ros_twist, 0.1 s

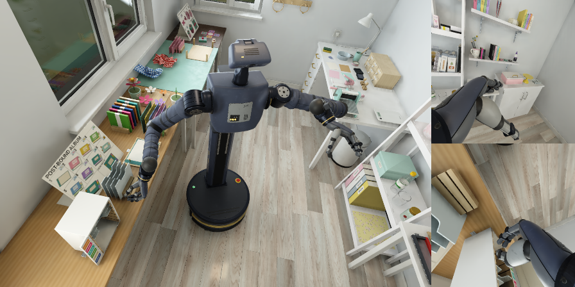R 320 -594 172, 19 -89 -42, 24 45 -86, 9, tips 15 35 124, 24 59 125, 7 59 125, -10 40 66, -21 39 60. L 493 330 551, 78 -23 -58, -41 -89 -20, 96, tips 15 12 123, 21 -106 124, 4 -106 125, -13 -107 122, -28 -104 102. Base. Camera 996 -380 1263, -65 20 -74, 21 97 8

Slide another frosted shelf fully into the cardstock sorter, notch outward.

right_twist: {linear: {x: -0.170, y: -0.008, z: 0.036}, angular: {x: 0.65, y: -0.34, z: -0.02}}
right_gripper: {position: 0.009}
right_thumb: {thumb_x: 0.000, thumb_y: 0.000, thumb_z: 0.000}
right_index: {index_x: 0.000, index_y: 0.000, index_z: 0.000}
right_middle: {middle_x: 0.000, middle_y: 0.000, middle_z: 0.000}
right_ring: {ring_x: 0.000, ring_y: 0.000, ring_z: 0.000}
right_little: {little_x: 0.000, little_y: 0.000, little_z: 0.000}
left_twist: {linear: {x: 0.000, y: 0.000, z: 0.000}, angular: {x: 0.00, y: 0.00, z: 0.00}}
left_gripper: {position: 0.096}
left_thumb: {thumb_x: 0.000, thumb_y: 0.000, thumb_z: 0.000}
left_index: {index_x: 0.000, index_y: 0.000, index_z: 0.000}
left_middle: {middle_x: 0.000, middle_y: 0.000, middle_z: 0.000}
left_ring: {ring_x: 0.000, ring_y: 0.000, ring_z: 0.000}
left_little: {little_x: 0.000, little_y: 0.000, little_z: 0.000}
cmd_vel: {linear: {x: 0.000, y: 0.000}, angular: {z: 0.00}}
